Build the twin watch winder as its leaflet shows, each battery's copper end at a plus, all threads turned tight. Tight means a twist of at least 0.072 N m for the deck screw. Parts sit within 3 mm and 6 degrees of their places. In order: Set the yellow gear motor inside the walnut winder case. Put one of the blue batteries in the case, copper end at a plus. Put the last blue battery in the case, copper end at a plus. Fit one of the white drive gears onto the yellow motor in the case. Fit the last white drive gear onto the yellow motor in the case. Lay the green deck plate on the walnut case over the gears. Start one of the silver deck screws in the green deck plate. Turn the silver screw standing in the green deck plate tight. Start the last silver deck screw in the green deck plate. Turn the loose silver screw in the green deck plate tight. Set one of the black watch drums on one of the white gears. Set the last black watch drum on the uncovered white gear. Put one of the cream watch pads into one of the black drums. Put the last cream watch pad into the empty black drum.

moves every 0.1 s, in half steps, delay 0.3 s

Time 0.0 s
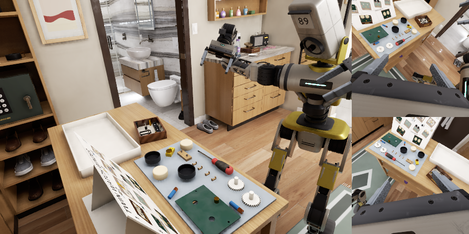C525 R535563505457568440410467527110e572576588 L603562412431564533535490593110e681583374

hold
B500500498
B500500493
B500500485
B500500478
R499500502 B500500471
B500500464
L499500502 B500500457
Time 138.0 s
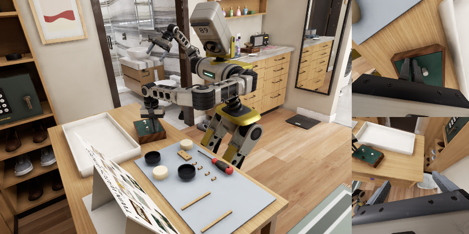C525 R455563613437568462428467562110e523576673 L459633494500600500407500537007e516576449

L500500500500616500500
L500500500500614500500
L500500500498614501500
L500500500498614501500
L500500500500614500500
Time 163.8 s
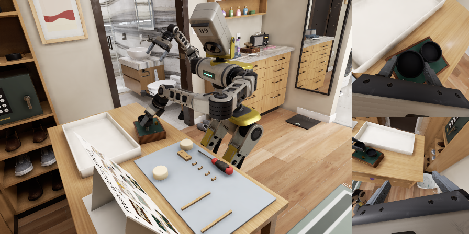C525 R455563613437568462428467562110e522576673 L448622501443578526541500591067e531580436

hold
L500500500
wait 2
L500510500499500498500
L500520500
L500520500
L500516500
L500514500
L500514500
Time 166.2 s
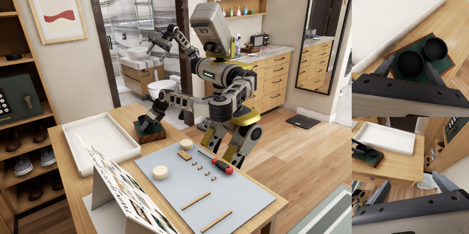C525 R455563613437568462428467562110e522576673 L448628501443578525541501591080e531583436

L573484451499510496500
L592498436500514497500
L600506432499514498500
L601510431498514497500e627498467
L601510431499514496503e634498479
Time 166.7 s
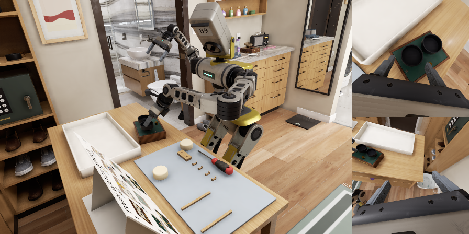C525 R455563613437568462428467562110e522576673 L456620495445579527544500590080e540580431

L603508430499514496500e632498493
L599512435499512496500
L576518451500510497500
L548526467499508498500
L523520484499504498500
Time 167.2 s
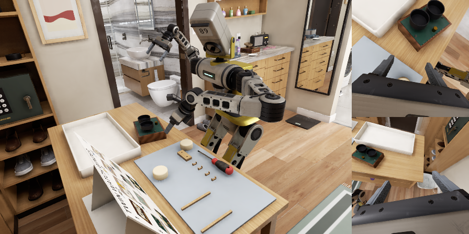C525 R455563613437567462428467562110e522576673 L487622474451581533556501583083e582580425

hold
hold
L499500498
hold
hold
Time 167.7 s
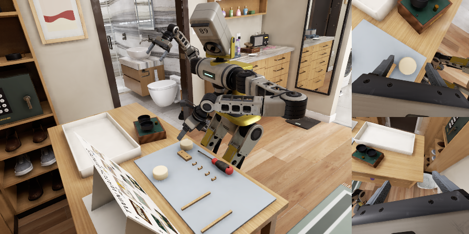C525 R455563613437568462428467562110e522576673 L496626469453581535560500580083e590580426

hold
L499518498
L499536496
L500542497
L500536500
L500528500
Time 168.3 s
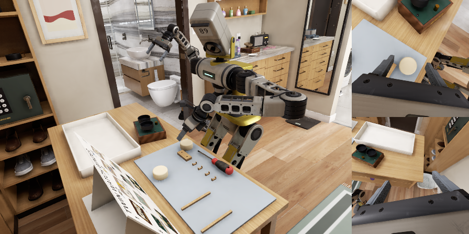C525 R455563613437568462428467562110e522576673 L496627468453581535560500580083e590580426

L500520500
hold
hold
hold
L500500497500500500460
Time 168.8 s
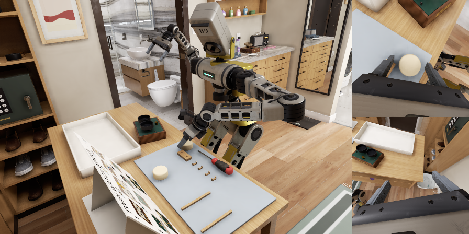C525 R455563613437568462428467562110e522576673 L495636468453581535560500580083e589582426

L500500497500500500460
L500500500500500500460
L501500502500500500460
L500502500500500500490
L500502500500500500490
L500502500500500500490
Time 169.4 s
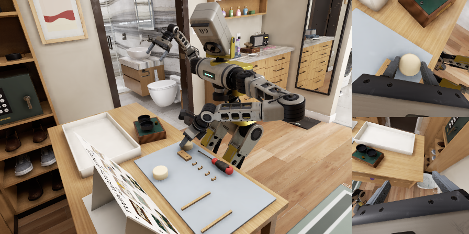C525 R455563613437568462428467562110e522576673 L495636468453581535560500580055e589582426

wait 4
L500472500
L497444502
L484432515500494500500
L467438533500490500500
L442456553500482500500
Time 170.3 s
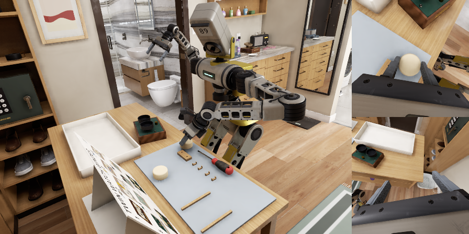C525 R455563613437568462428467562110e522576673 L495630468453581535559500580054e590581426

L423476570500474500500e377492489
L415486579500472500500e359488501
L414486582500472500500e355482516
L416486581501472502500
L416486581501472502500
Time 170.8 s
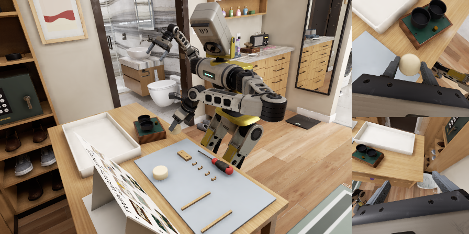C525 R455563613437568462428467562110e522576673 L481620481449582526546500589054e572580424

L415486579501470502500
L415486579500470500500
L418486580500472500500
L421488577500474500500e406482591
L437498559501478502500e432486579
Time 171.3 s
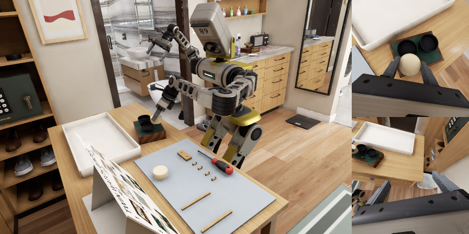C525 R455563613437568462428467562110e522576673 L456616505443582510518500598054e526575439

L458508540501484502500
L481508518
L495504504
hold
hold
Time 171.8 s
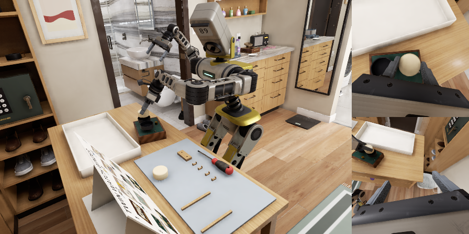C525 R455563613437568462428467562110e522576673 L441615520442581501501500600054e511573456

hold
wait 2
L500512500
L500522500
L501524502
L501520502
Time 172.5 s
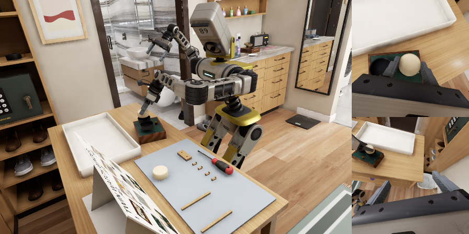C525 R455563613437568462428467562110e522576673 L441616520442581501501500600054e510573457

L500518500
L500518500
L500512500
hold
hold
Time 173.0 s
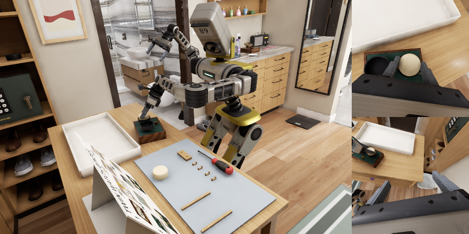C525 R455563613437568462428467562110e522576673 L441622520442581501501500600054e510576457

L500502500499500498514
hold
L500498500
hold
hold
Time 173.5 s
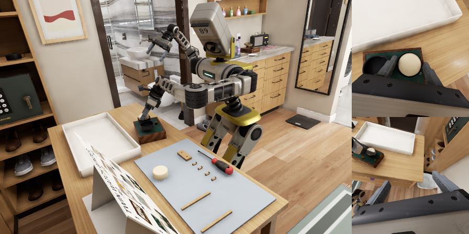C525 R455563613437568462428467562110e522576673 L441623520442581501501500600068e510577457

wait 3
L501478492501498502500
L504458476501496502500
L516470439498490501500
L525494399498482501500
L532508381500478500500
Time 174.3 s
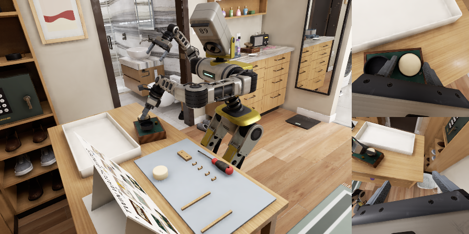C525 R455563613437568462428467562110e522576673 L441621519442581500500500600068e510576456

L532510379501480502500e571506435
L532508381498480501500e576500438
L533506380498478501500
L533508380498478501500
L532510381498478501505
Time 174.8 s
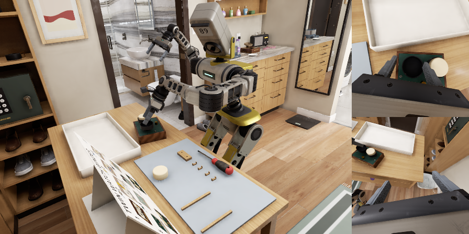C525 R455563613437567462428467562110e522576673 L449618490441580490483500599068e529575438

L532508381498478501500
L533508380498480501504e577502473
L532508379498480501500e572498479
L532506379500478503503
L532508381500478503500
